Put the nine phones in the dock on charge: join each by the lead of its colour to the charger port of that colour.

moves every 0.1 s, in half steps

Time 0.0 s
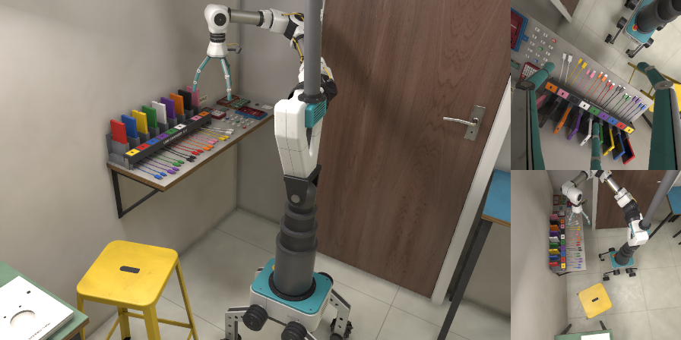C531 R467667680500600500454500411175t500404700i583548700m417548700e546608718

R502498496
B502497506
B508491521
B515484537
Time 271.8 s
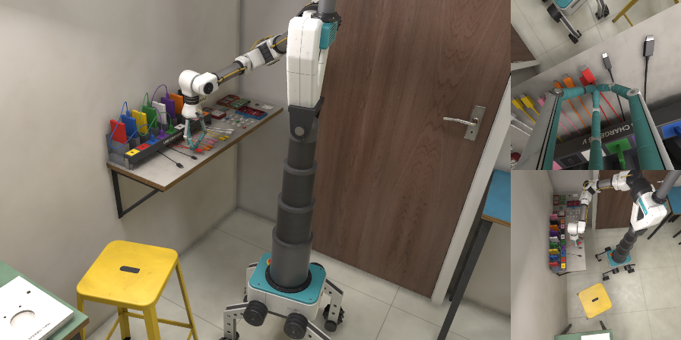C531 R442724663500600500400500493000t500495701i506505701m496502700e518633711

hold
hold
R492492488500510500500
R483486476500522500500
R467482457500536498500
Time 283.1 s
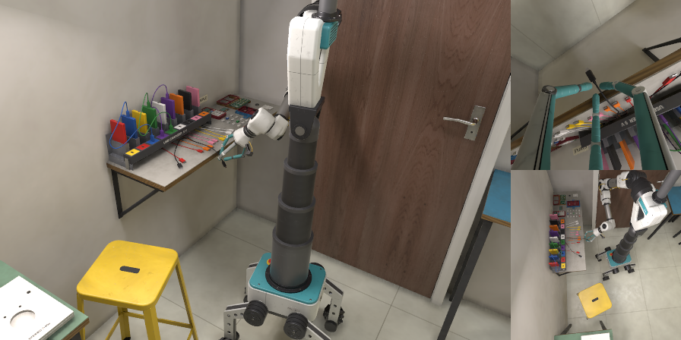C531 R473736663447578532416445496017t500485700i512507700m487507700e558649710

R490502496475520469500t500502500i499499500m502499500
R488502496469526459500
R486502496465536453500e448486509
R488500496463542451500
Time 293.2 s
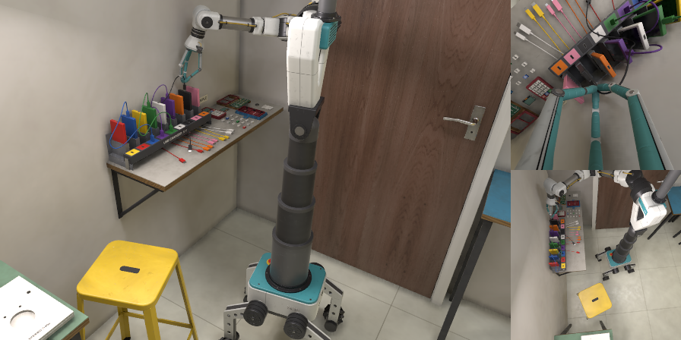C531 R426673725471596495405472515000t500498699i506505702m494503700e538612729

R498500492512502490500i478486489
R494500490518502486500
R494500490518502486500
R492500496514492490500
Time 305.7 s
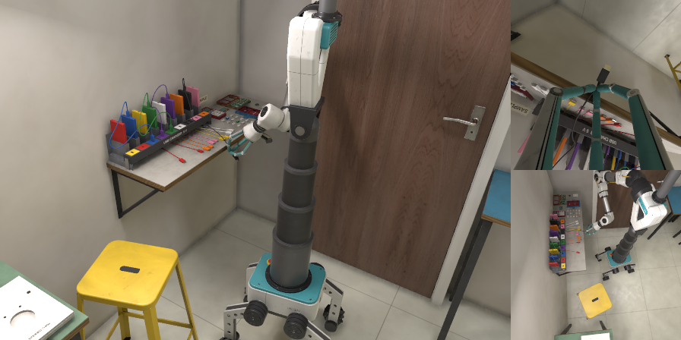C531 R482736678443574536448501415002t500493701i505506701m495505700e555635721

Rt500498498i502499498m497500498
Rt500490499i510503499m490504499
Rt500488499i512505499m488505500
Rt500489500i511505500m489505501
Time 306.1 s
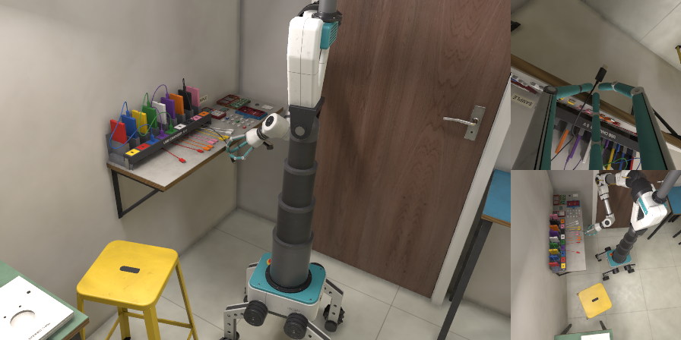C531 R481738678437567538448500414013t500487699i510506699m489506699e555639718

Rt500496500i504502500m495502501
Rm499501500
hold
hold
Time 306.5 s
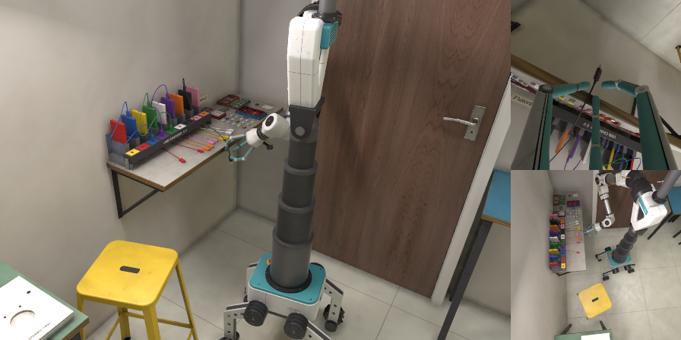C531 R481738678437567538448500414027t500480699i517510699m483510699e555639718

hold
hold
hold
hold
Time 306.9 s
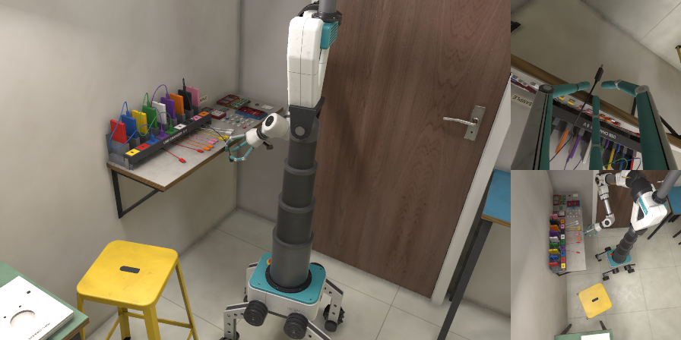C531 R481738678437567538448500414027t500480699i517510699m483510699e555639718

hold
R502498498500498500500
R502500500498488496500
R502502504494474490500
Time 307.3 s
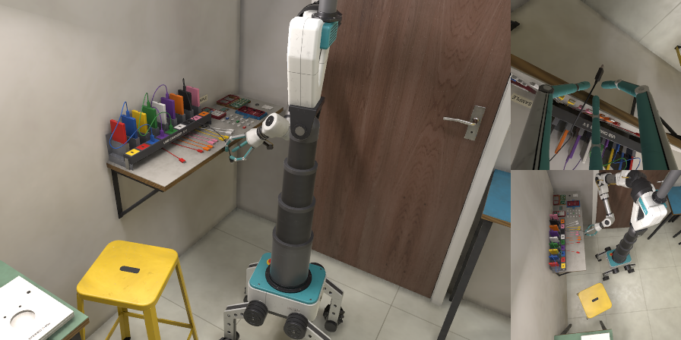C531 R481738678437567538449500414027t500480699i517510699m483510699e556638719

R500504510488458484500
R500506514485446478500
R502506516483438474500
R502506516481438474500m500499500e523406543
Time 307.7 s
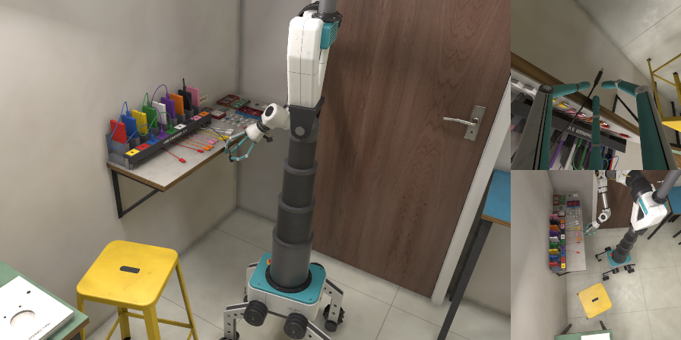C531 R481740679438577514475498403027t500480699i517510699m483510699e560625726

R502508512485448478500
R502512506486460482500
R504520500492476488500
R504522496496488494500t500503500i498499500m502499500
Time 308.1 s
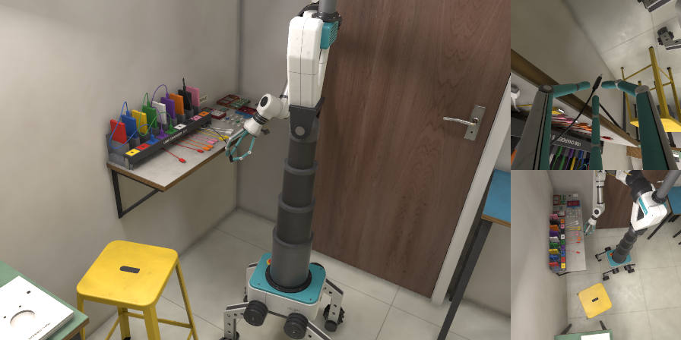C531 R482743679446584493500491400027t500480699i517510699m483509699e561616730

R504518496t500505500i496498500m504498500
Rt500505500i496498500
Rt500505500i496498500m504498500
Rt500505500i496498500m504498500
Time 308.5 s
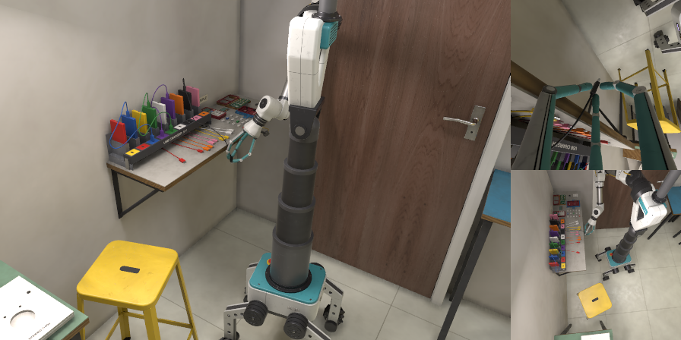C531 R482745679447584491502491400017t500486699i513508699m487507699e560617730

Rt500505500i496498500m504498500
Rt500501500i496497500m504498500
Rt500504498i495496498m504497498
Rt500511495i487491494m512492494
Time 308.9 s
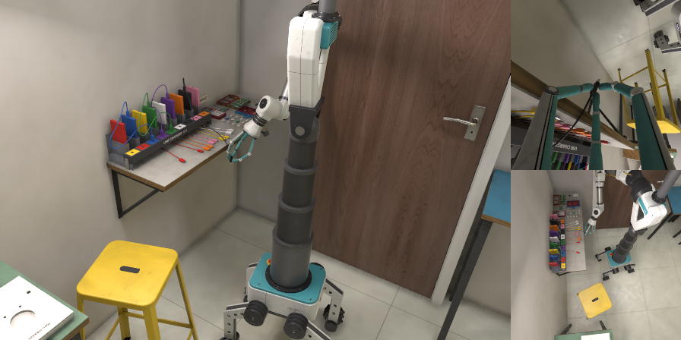C531 R482745679447584491502491400011t500488700i510507700m491506699e560617730

Rt500519493i480487490m519488491
Rt500520492i480486490m519487491
Rt500520492i485486492m515486492
Rt500520492i486486492
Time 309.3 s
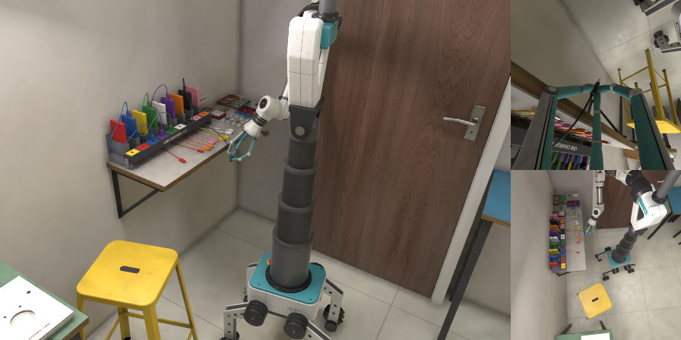C531 R482745679447584491502491400004t500490699i504506697m495505697e560617730

Rt500519493m513485493
Ri486485492
hold
Ri487484492m513484492
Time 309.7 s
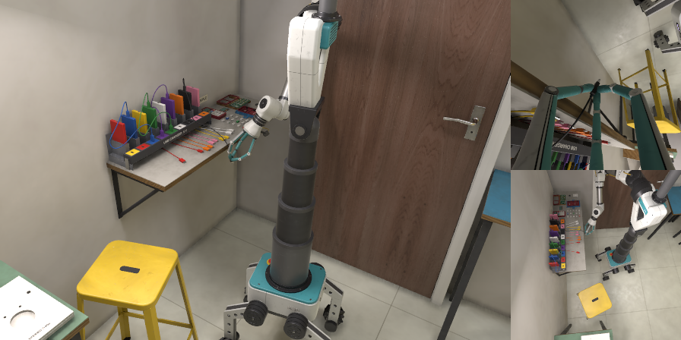C531 R482745679447584491502491400004t500489699i505505697m495505697e560617730

Re512500500
Ri488484492m512484492e528512495
Re544518491
Rm511483493e552522489
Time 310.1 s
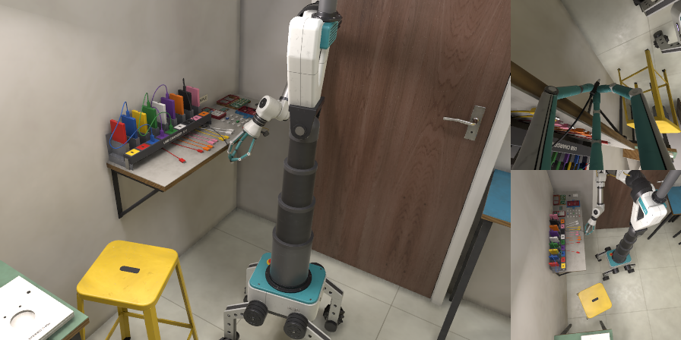C531 R482745679447584491502491400004t500489699i505505697m495505697e563619729

Re552522487
Rt500520492i489484493e550522487
Re548522485
Re548522483
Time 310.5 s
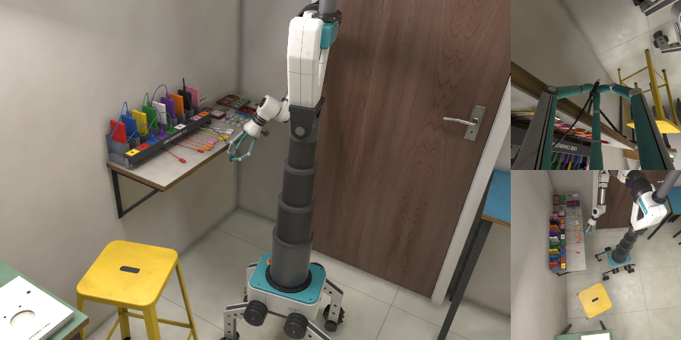C531 R482745679447584491502491400004t500489699i505504697m495504697e571623727

Ri490484493m509483493e548522481
Re547524479
Re547524479
Rt500521492i491484494m509483494e547524477
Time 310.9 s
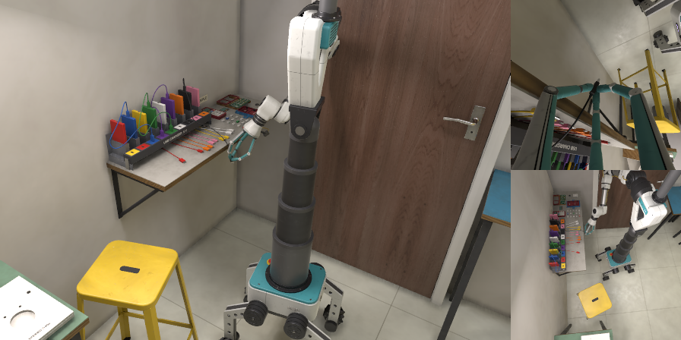C531 R482745679447584491502491400004t500488699i505504697m495504697e578627724

Re547526473
Ri492484494m508483494e547528471
Re547528469
Re547530467
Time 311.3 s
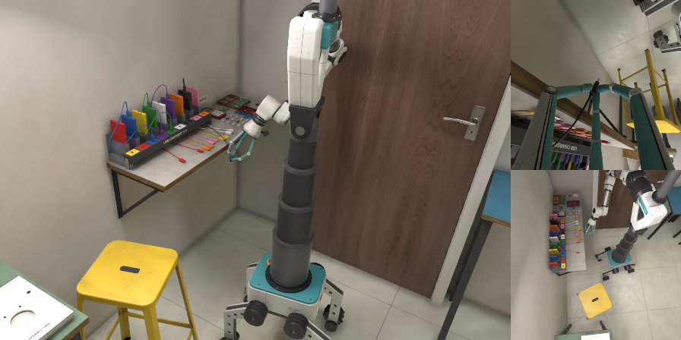C531 R482745679447584491502490400004t500488699i505504698m495504698e586632719

Ri493483494m507483494e549530463
Re549532459
Re549534453
Re547536449
